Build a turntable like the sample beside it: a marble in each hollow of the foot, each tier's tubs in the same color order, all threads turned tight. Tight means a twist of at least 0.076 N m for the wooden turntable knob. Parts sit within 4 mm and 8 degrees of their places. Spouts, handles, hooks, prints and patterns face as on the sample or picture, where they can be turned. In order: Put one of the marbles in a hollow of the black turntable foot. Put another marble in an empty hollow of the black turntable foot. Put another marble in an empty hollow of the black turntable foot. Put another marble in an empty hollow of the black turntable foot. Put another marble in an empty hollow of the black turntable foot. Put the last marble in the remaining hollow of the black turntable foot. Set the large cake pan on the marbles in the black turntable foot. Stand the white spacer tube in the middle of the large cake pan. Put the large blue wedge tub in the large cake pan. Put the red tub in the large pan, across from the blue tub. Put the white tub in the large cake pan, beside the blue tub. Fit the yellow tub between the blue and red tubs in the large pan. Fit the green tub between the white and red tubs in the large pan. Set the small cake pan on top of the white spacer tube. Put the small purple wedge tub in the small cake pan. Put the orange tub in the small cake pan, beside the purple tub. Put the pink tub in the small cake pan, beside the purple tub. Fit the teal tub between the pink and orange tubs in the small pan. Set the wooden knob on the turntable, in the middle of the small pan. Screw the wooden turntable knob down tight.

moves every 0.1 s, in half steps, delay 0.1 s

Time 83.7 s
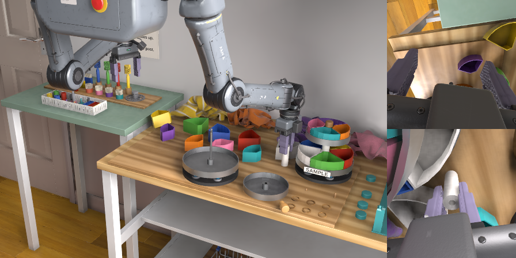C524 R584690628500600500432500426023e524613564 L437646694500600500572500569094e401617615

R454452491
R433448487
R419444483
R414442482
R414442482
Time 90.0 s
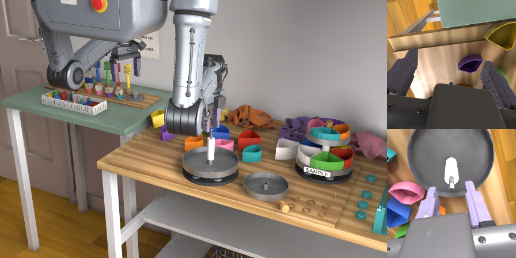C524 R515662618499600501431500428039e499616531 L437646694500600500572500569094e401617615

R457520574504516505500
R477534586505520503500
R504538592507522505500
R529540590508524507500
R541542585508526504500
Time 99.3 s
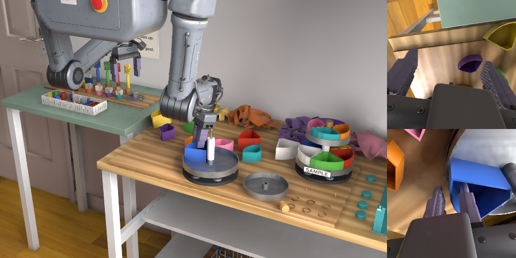C524 R507689634482598491549501413023e493617554 L437646694500600500572500569094e401617615

hold
R503486500
R507466502
R508448504
R511440507499498498500
R521460516500490497500
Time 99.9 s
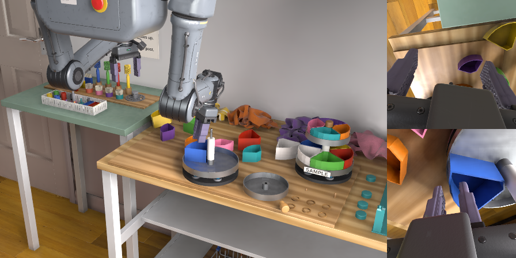C524 R508682635482598491549501413023e493617553 L437646694500600500572500569094e401617615

R537486530503482495500
R555506543505474493500
R568518553505468493500
R572524558507466492500
R572524558508466491500
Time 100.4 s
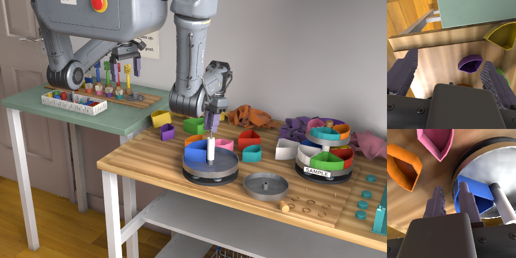C524 R520679644489599491565500424023e501616563 L437646694500600500572500569094e401617615

R574524556509466492500
R572522558508464494500
R569522557508466494500
R565520553509468495500
R550516539507476497500
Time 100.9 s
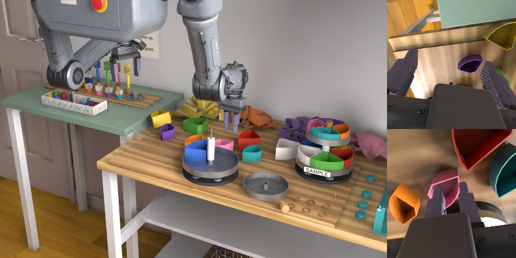C524 R542686662498600497588500452023e519608581 L437646694500600500572500569094e401617615

R531510526506486498500
R513504513504494499500
R503500503502498499500
hold
hold
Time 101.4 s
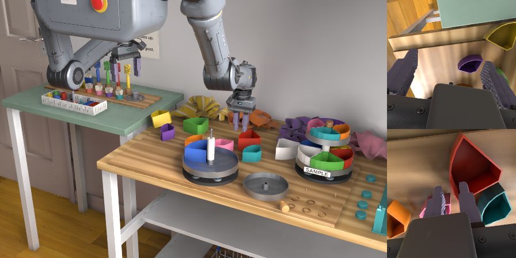C524 R548688667500600500592500461023e523606585 L437646694500600500572500569094e401617615

R500510500
R499520498
R500532500
R498538501
R498532501
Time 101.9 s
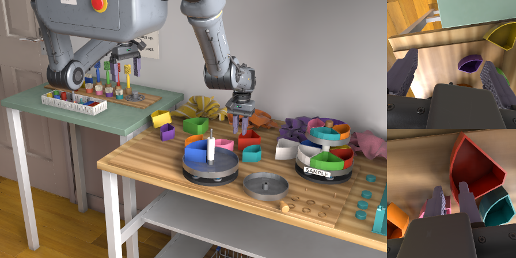C524 R547692666500600500592500461023e524605586 L437646694500600500572500569094e401617615

R500522500500498500500
hold
R500502500
hold
R499500498500500500477
